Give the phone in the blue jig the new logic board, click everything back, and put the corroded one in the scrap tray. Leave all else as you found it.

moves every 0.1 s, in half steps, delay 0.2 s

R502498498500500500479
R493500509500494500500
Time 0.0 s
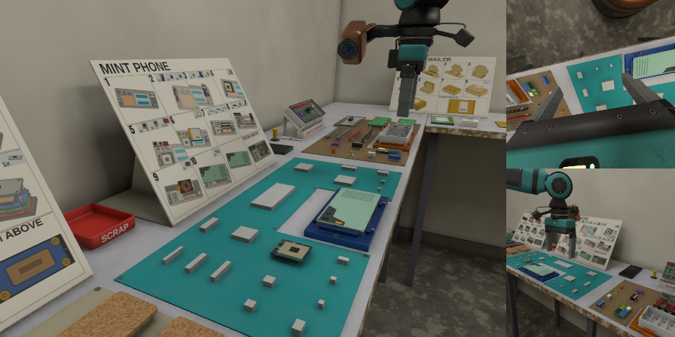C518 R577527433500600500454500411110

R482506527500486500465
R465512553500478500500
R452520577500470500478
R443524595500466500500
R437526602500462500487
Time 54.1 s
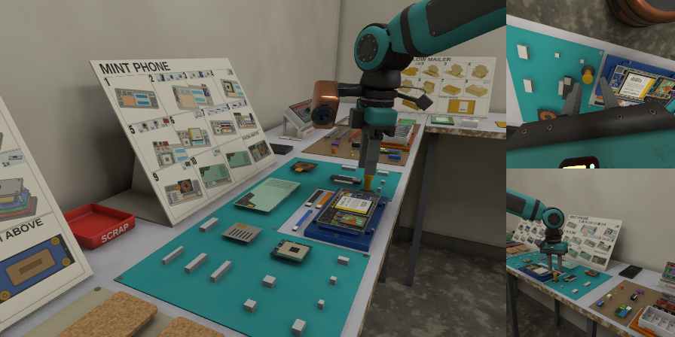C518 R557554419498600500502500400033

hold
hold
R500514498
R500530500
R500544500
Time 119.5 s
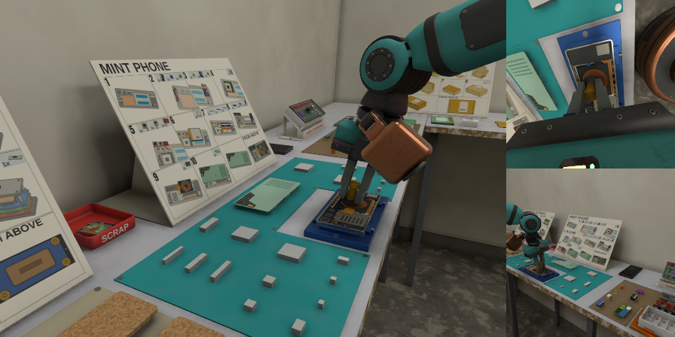C518 R542560395481598509587521455018

R434468531495500491500
R413478542494500489500
R400490550494500487500
R396496551494500487500
R394500551492500487500
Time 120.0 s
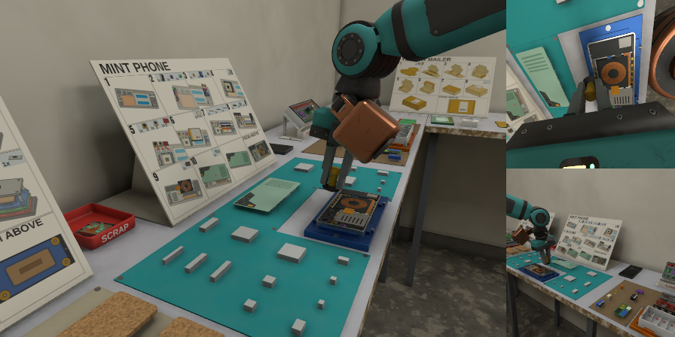C518 R532554400487599507588515454018

R400506548492500487500
R417512540494500489500
R439516529497498490500
R468512515
hold
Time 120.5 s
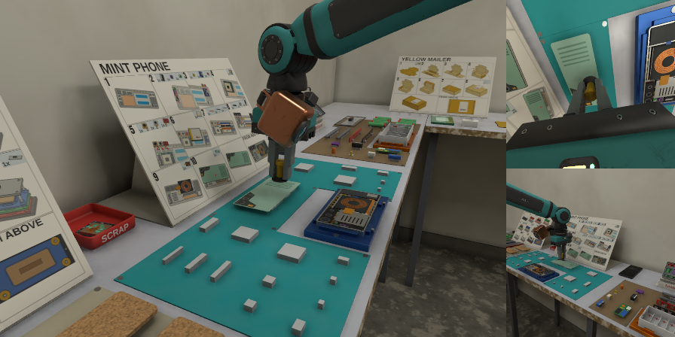C518 R508556412498600501588502453018

hold
hold
R498512498
R496524499
R498528498
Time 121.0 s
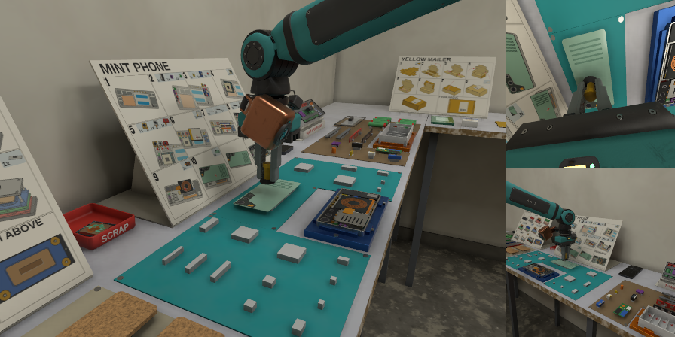C518 R505557414500600500589500454018

R500520498
R502514498
R502510498
R502506500
hold
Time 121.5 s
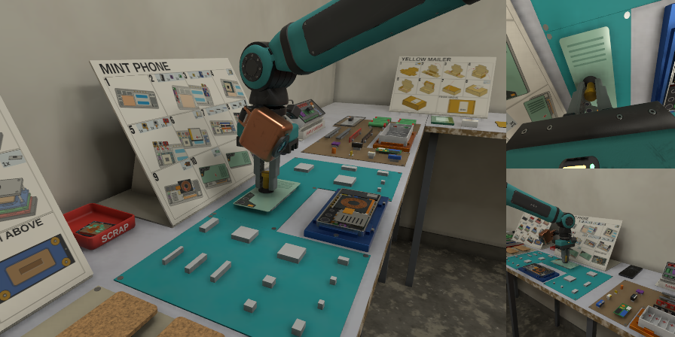C518 R505563414500600500589500454018

hold
R502492498
R504478497
R518458487
R539446474
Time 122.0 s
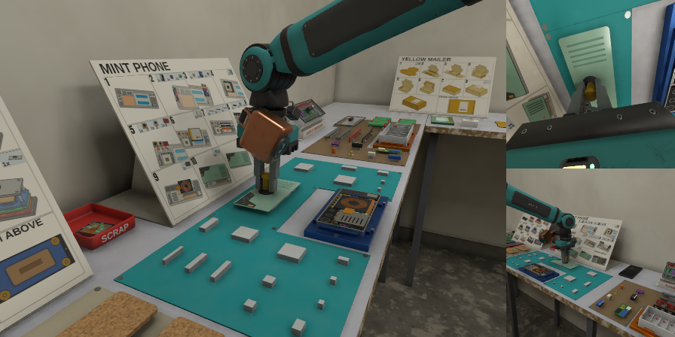C518 R505562414500600500589500454018

R567454456
R587470443
R598486436
R602494433
R602500435
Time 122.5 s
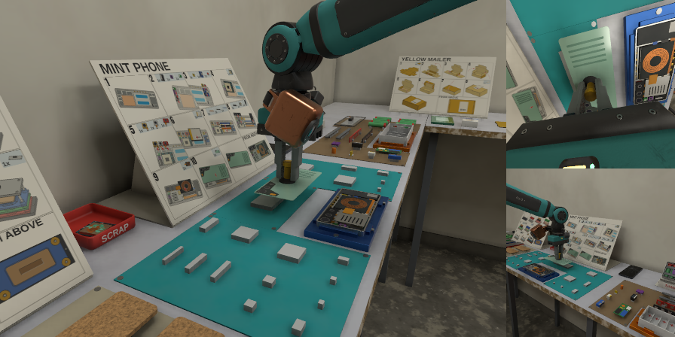C518 R517554406499600501589501454018

R600506438
R582514448
R559520461
R533516477
hold
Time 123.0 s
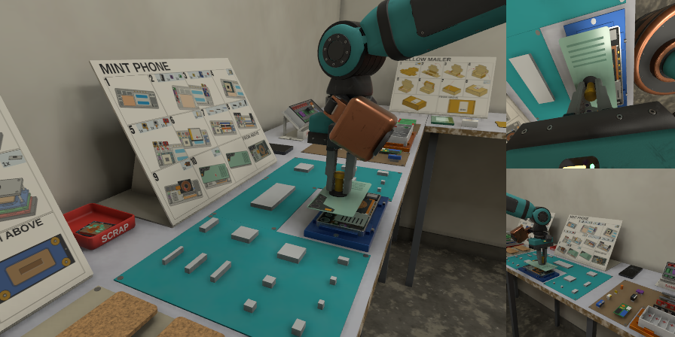C518 R538556392499600501589501454018

hold
hold
R502504500
R502510500
R502514500
R502514500
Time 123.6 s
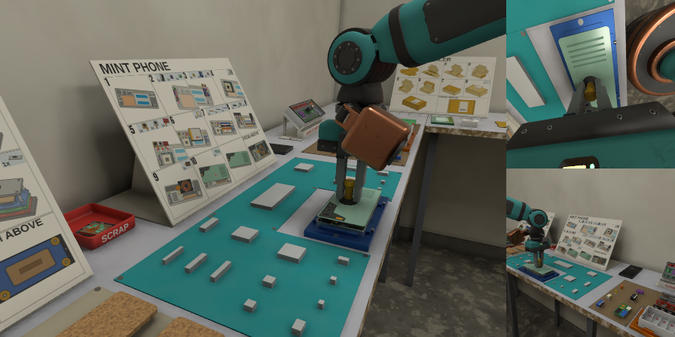C518 R540558391500600500589500454018

R502516500
R502518500
R502520500
hold
hold
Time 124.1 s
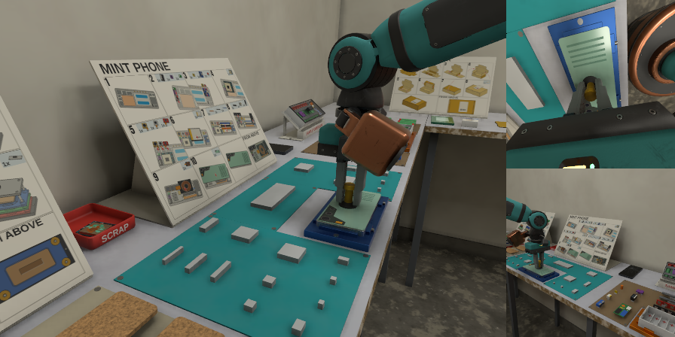C518 R540560391499600500589501454018

R502516498505500509500
R504516497511500521500
R504514497514500528500
R504514499514500528500
R504516499509500519500
hold
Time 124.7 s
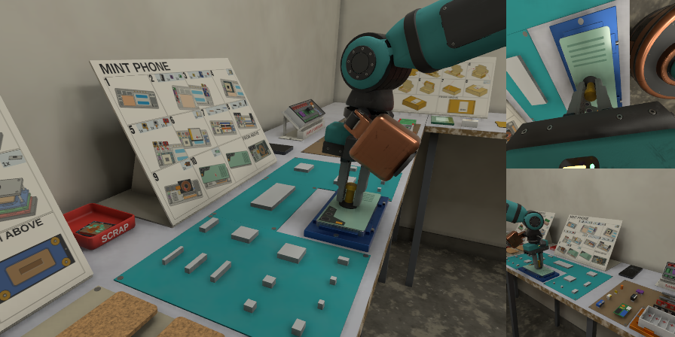C518 R540559391488599507588514455018

hold
hold
R502504500
R502488502
R501472520500502500500
R500458546500504498500
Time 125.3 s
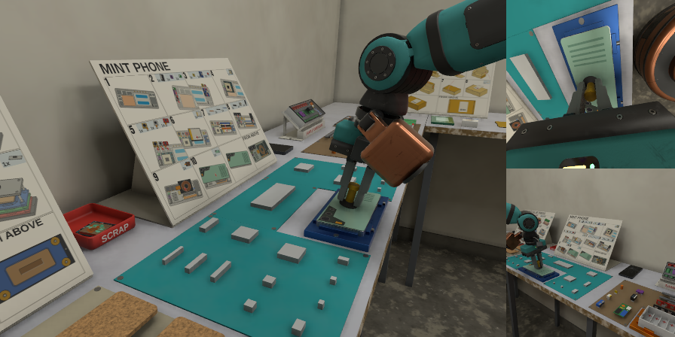C518 R540559391482598509587520455018

R497464579
R495476608497506496500
R493488622497506496500
R494490628497508496500
R494490628499506496500
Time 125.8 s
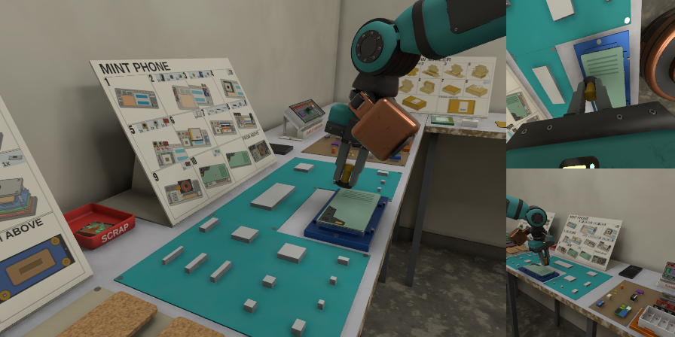C518 R540553403483598508586519453018

R491490626499506496500
R489492627499506496500
R489494627497508494500
R487494627
R485494627499506496500
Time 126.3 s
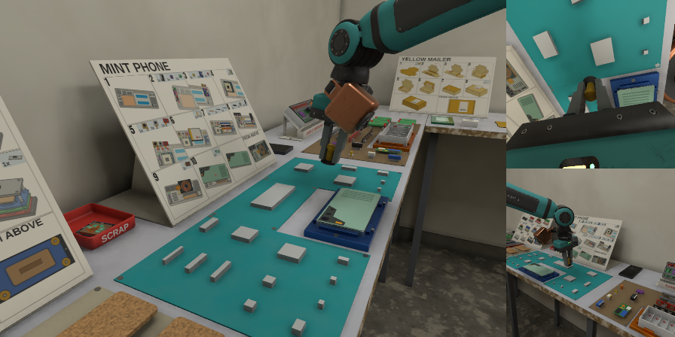C518 R538552432486599507584515448018

R485494625499506496500
R483496626499508496500
R481498624499508496500
R479498624499506496500
R479498624499506496500
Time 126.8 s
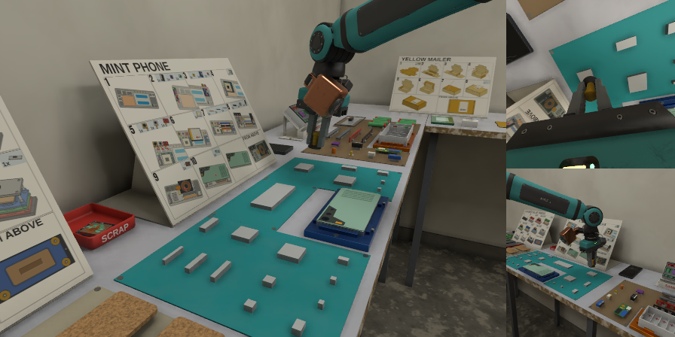C518 R535551463490599505582511443018

R477500624497506496500
R475502623497506496500
R471502623499506494500
R471502623499508494500
R468504622499508496500
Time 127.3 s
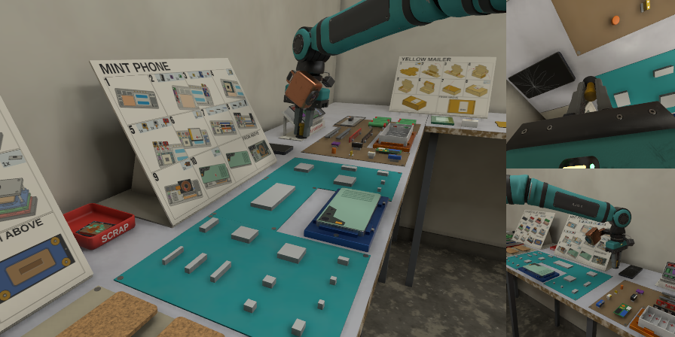C518 R530551488493600502579507440018

R464506622499506496500
R462504618499506496500
R459504615499506496500
R461504608499506496500
R464510588499506496500
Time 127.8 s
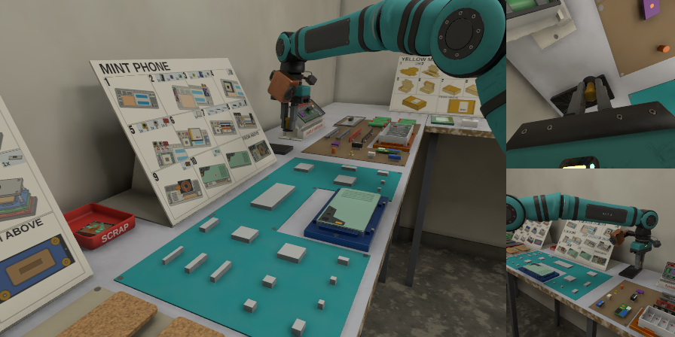C518 R523553516497600501576503435018

R471518567
R481536537
R492554515
R498552502
R500538498
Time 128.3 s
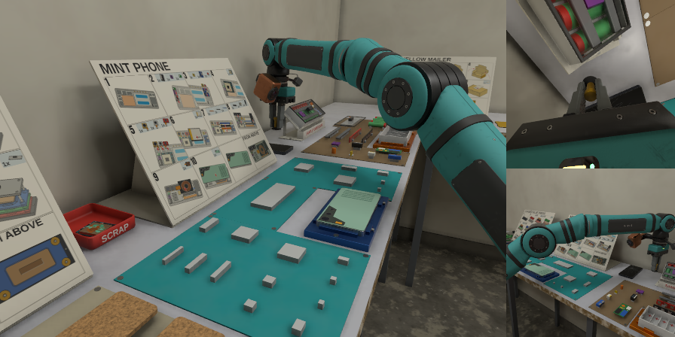C518 R516558535500600500574500433018

R500520498
R500510498
hold
R502498498500502500515
hold
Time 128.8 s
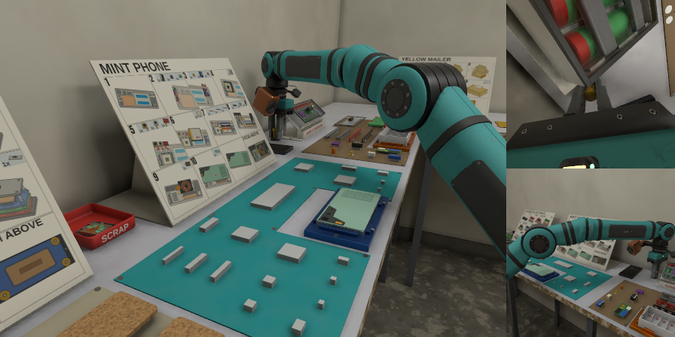C518 R516565536500600500574500433018

hold
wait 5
R499496496
R499494496
hold
hold
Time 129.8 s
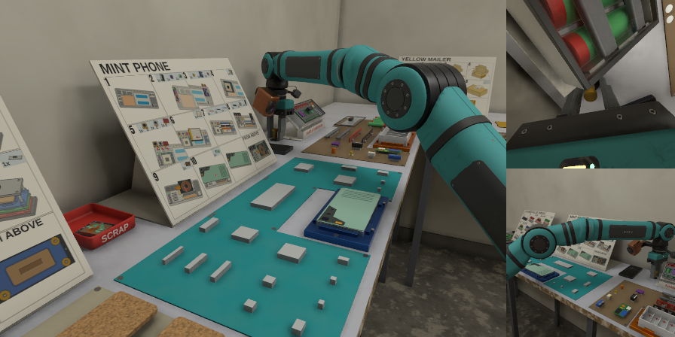C518 R516565536500600500573500432033

hold
R502454498
R503416494
R516406482
R529428464500500500518
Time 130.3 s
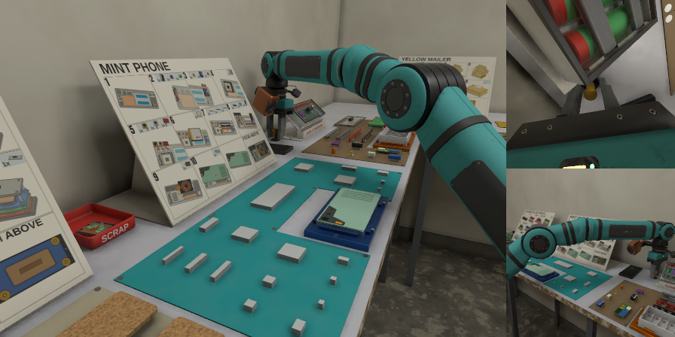C518 R516564536500600500573500432033

R549442443
R564442424500500500516
R573436413
R573436413
R561446429
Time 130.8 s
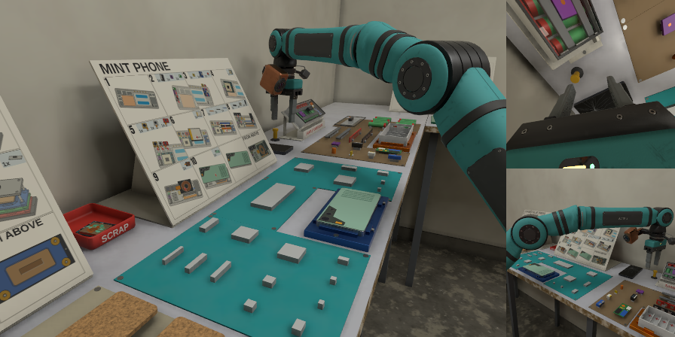C518 R525547525500600500573500432059

R545460447
R526476468
hold
R503494494
hold
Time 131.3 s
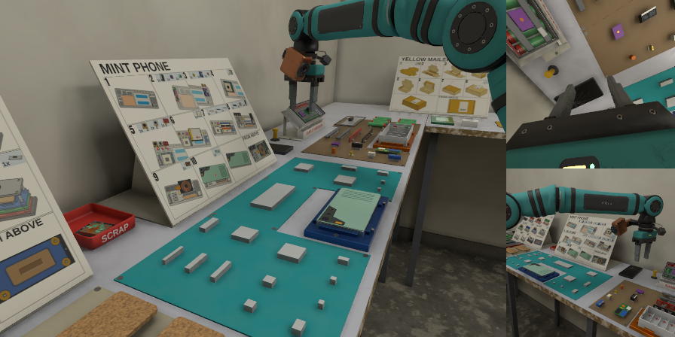C518 R535538513500600500573500432059

hold
hold
hold
hold
hold
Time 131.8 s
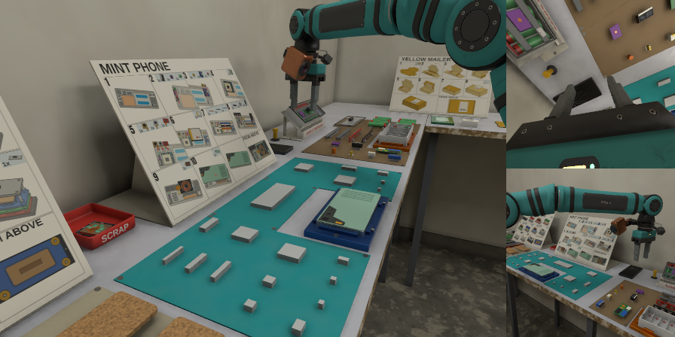C518 R535538513500600500573500432059

hold
hold
hold
hold
hold
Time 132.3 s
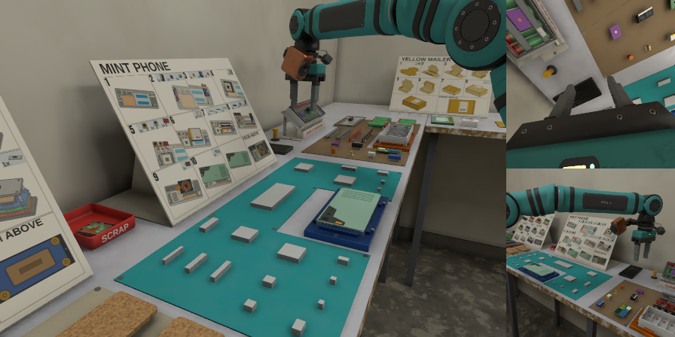C518 R535538513500600500573500432059

done
